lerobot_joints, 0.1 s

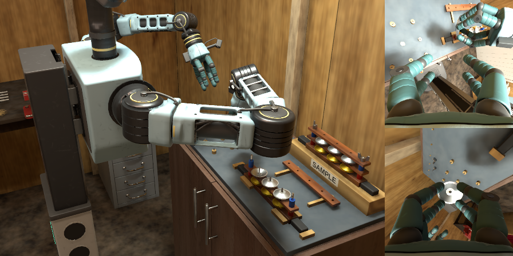R joints 86 38 -89 113 -107 52 50, 480 29 210, 32 55 -77, -77 -33 -56, 20, tips 19 -15 131, 19 21 131, -19 20 131, -19 -15 131. L joints 92 74 -82 124 -66 65 -56, 416 147 275, 12 -60 -79, -26 -79 55, 52, tips 19 32 131, 19 -35 131, -19 -35 131, -19 35 131. Torso joints 712. Base. Camera -159 -1049 831, 34 81 -48, 91 -40 -2
{"right_j1.pos": 85.9, "right_j2.pos": 37.7, "right_j3.pos": -89.3, "right_j4.pos": 113.3, "right_j5.pos": -106.6, "right_j6.pos": 51.6, "right_j7.pos": 50.2, "right_grip.pos": 18, "right_thumb_x.pos": 19.3, "right_thumb_y.pos": -14.9, "right_thumb_z.pos": 131.1, "right_index_x.pos": 18.6, "right_index_y.pos": 21.2, "right_index_z.pos": 131.0, "right_middle_x.pos": -18.6, "right_middle_y.pos": 20.4, "right_middle_z.pos": 131.3, "right_ring_x.pos": -18.6, "right_ring_y.pos": -15.3, "right_ring_z.pos": 130.9, "left_j1.pos": 91.7, "left_j2.pos": 73.9, "left_j3.pos": -81.9, "left_j4.pos": 124.0, "left_j5.pos": -65.9, "left_j6.pos": 64.9, "left_j7.pos": -55.6, "left_grip.pos": 46, "left_thumb_x.pos": 18.6, "left_thumb_y.pos": 32.3, "left_thumb_z.pos": 131.2, "left_index_x.pos": 18.6, "left_index_y.pos": -35.5, "left_index_z.pos": 131.3, "left_middle_x.pos": -18.6, "left_middle_y.pos": -35.5, "left_middle_z.pos": 131.3, "left_ring_x.pos": -18.6, "left_ring_y.pos": 34.8, "left_ring_z.pos": 131.3, "t1.pos": 711.8, "forward.pos": 0.0, "left.pos": 0.0, "turn_left.pos": 0.0}

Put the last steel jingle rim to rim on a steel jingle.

{"right_j1.pos": 77.6, "right_j2.pos": 47.5, "right_j3.pos": -89.0, "right_j4.pos": 115.7, "right_j5.pos": -102.1, "right_j6.pos": 29.8, "right_j7.pos": 24.3, "right_grip.pos": 4, "right_thumb_x.pos": 18.7, "right_thumb_y.pos": -4.9, "right_thumb_z.pos": 127.4, "right_index_x.pos": 18.6, "right_index_y.pos": 7.4, "right_index_z.pos": 126.8, "right_middle_x.pos": -18.6, "right_middle_y.pos": 5.8, "right_middle_z.pos": 126.1, "right_ring_x.pos": -18.6, "right_ring_y.pos": -2.6, "right_ring_z.pos": 126.0, "left_j1.pos": 80.1, "left_j2.pos": 76.0, "left_j3.pos": -82.2, "left_j4.pos": 118.3, "left_j5.pos": -52.5, "left_j6.pos": 50.7, "left_j7.pos": -82.3, "left_grip.pos": 41, "left_thumb_x.pos": 18.6, "left_thumb_y.pos": 30.1, "left_thumb_z.pos": 131.2, "left_index_x.pos": 18.6, "left_index_y.pos": -32.8, "left_index_z.pos": 131.3, "left_middle_x.pos": -18.6, "left_middle_y.pos": -32.8, "left_middle_z.pos": 131.3, "left_ring_x.pos": -18.6, "left_ring_y.pos": 31.7, "left_ring_z.pos": 131.3, "t1.pos": 711.8, "forward.pos": -0.1, "left.pos": -0.2, "turn_left.pos": 0.0}
